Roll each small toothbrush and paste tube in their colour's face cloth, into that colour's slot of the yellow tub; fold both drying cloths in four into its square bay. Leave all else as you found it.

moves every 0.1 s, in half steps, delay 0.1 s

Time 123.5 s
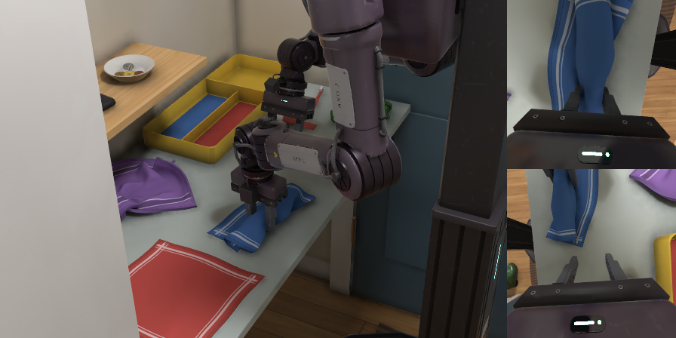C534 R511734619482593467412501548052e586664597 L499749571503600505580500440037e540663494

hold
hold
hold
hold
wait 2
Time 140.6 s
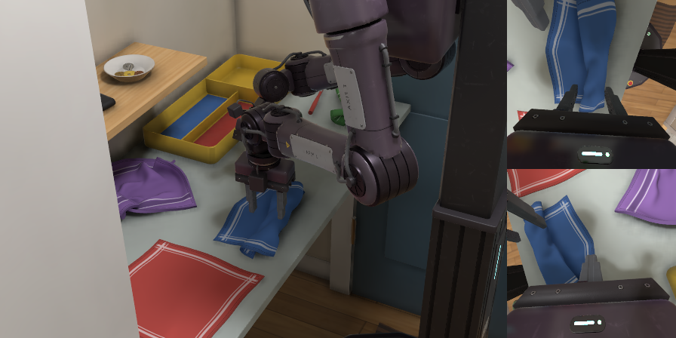C534 R493740600476591465432510573000e584663592 L501738566502600504594500465052e545661489

R514494521509528484500 L481498494498466499500
R517494518510528482500 L480498496497466501500
R516494517507526483500 L481498494497470501500
R511498512505516491500 L489498496500482500500
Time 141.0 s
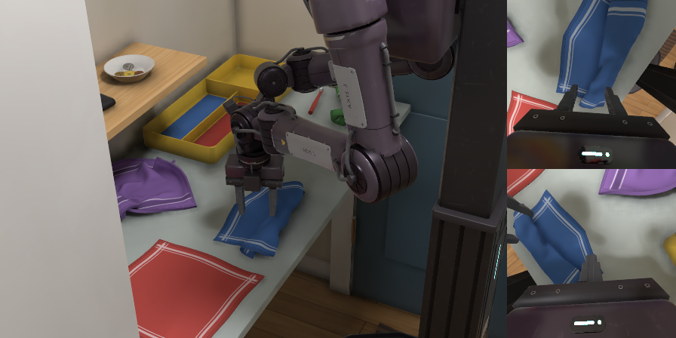C534 R496739604482595476451513586000e588663593 L496737565501600503600499491052e545661491

hold
hold
R501498498500500500500
R502498501501502498533 L501500498500498500497
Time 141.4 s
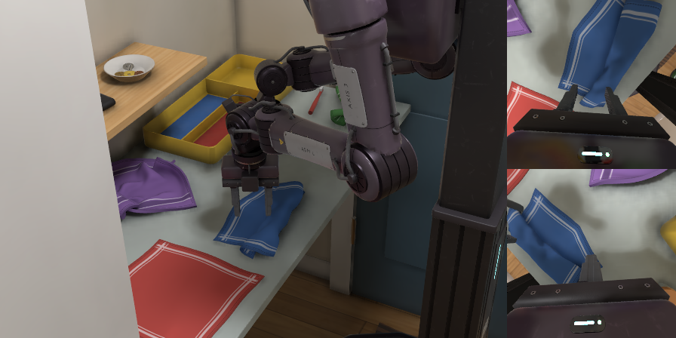C534 R497739605483596478456513589000e588663593 L495737565501600503600499496052e545661491

R506498506504512493500 L492498498500484500496
R512496514506524487500 L485498495497472501500
R514498515507530485500 L480498496497468501500
R513500512506532487500 L478498495498466499497
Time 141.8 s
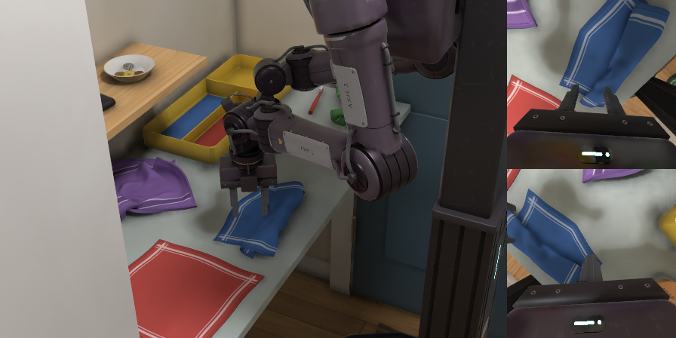C534 R499739607487598483468513594009e590663595 L493737564500600502599500510048e545661493

R510502509505532489500 L478498495498466499500
R509504505505532489500 L481500494498466499497
R508506502505532491500 L481500494500466500500
R506508500504534493500 L480500496499466502497
